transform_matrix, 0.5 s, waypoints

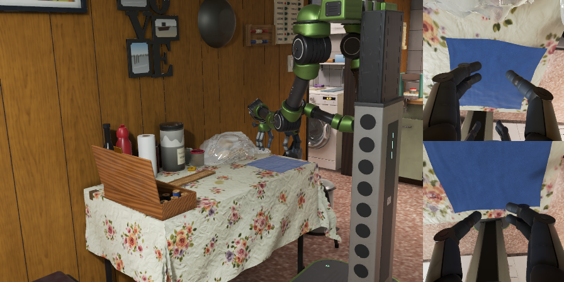R 363 -122 89, -1 0 -100, -11 -99 0, 42, tips 0 -30 146, 12 29 146, -12 29 147. L 537 -139 87, 0 0 -100, -11 -99 -1, 42, tips 0 30 146, 12 -29 147, -12 -29 147. Base. Camera -733 1790 647, 64 -74 -22, -76 -65 -3
right matrix: 0.994 -0.109 -0.009 0.363 -0.109 -0.994 0.001 -0.122 -0.009 0.000 -1.000 0.089; gripper: 0.042; thumb: 0.000 -0.030 0.146; index: 0.012 0.029 0.146; middle: -0.012 0.029 0.147
left matrix: 0.994 -0.109 0.004 0.537 -0.109 -0.994 0.005 -0.139 0.003 -0.005 -1.000 0.087; gripper: 0.042; thumb: 0.000 0.030 0.146; index: 0.012 -0.029 0.147; middle: -0.012 -0.029 0.147
base: 0.000 0.000 0.000

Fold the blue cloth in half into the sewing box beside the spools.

right matrix: 0.995 -0.100 -0.001 0.363 -0.100 -0.995 0.006 -0.122 -0.001 -0.005 -1.000 0.047; gripper: 0.044; thumb: 0.000 -0.031 0.145; index: 0.012 0.030 0.146; middle: -0.012 0.030 0.147
left matrix: 0.995 -0.100 0.004 0.537 -0.100 -0.995 0.005 -0.139 0.003 -0.006 -1.000 0.046; gripper: 0.044; thumb: 0.000 0.031 0.146; index: 0.012 -0.030 0.147; middle: -0.012 -0.030 0.147
